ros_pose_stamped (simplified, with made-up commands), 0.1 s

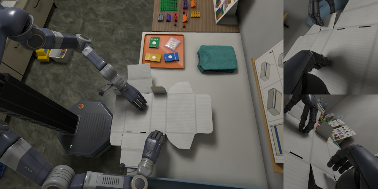R 646 -142 57, 32 45 -83, 4 87 49, 48, tips 13 14 124, 21 77 126, 4 77 125, -12 78 122, -28 80 109. L 516 61 17, 27 -4 -96, -72 66 -23, 96, tips 15 13 123, 21 -105 125, 4 -107 126, -12 -107 122, -28 -102 103. Base. Camera 654 -251 901, -11 38 -92, 99 9 -8
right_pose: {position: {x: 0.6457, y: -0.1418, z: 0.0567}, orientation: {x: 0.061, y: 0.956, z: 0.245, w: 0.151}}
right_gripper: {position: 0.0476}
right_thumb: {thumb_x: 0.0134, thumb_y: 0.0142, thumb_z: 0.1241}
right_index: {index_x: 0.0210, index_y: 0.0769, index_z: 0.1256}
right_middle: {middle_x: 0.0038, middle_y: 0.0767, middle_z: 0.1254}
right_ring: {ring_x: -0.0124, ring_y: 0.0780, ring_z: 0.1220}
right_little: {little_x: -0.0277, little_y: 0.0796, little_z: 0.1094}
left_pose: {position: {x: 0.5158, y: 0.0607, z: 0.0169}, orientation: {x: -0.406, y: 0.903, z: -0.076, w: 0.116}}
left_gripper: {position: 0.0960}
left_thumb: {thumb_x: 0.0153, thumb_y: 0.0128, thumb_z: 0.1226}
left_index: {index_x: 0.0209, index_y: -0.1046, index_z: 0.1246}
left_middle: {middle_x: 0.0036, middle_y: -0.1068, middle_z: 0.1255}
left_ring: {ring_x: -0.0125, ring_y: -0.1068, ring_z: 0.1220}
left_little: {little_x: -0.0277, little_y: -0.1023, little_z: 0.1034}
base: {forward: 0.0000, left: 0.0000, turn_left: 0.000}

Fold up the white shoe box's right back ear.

right_pose: {position: {x: 0.6375, y: -0.1276, z: 0.0856}, orientation: {x: 0.061, y: 0.956, z: 0.246, w: 0.149}}
right_gripper: {position: 0.0444}
right_thumb: {thumb_x: 0.0147, thumb_y: 0.0171, thumb_z: 0.1241}
right_index: {index_x: 0.0210, index_y: 0.0767, index_z: 0.1249}
right_middle: {middle_x: 0.0039, middle_y: 0.0765, middle_z: 0.1250}
right_ring: {ring_x: -0.0125, ring_y: 0.0787, ring_z: 0.1220}
left_pose: {position: {x: 0.5186, y: 0.0609, z: 0.0041}, orientation: {x: -0.408, y: 0.902, z: -0.080, w: 0.114}}
left_gripper: {position: 0.0887}
left_thumb: {thumb_x: 0.0197, thumb_y: -0.0056, thumb_z: 0.1271}
left_index: {index_x: 0.0210, index_y: -0.1054, index_z: 0.1241}
left_middle: {middle_x: 0.0037, middle_y: -0.1049, middle_z: 0.1265}
left_ring: {ring_x: -0.0124, ring_y: -0.1070, ring_z: 0.1220}
left_little: {little_x: -0.0282, little_y: -0.1042, little_z: 0.1020}
base: {forward: -0.0001, left: 0.0000, turn_left: 0.000}
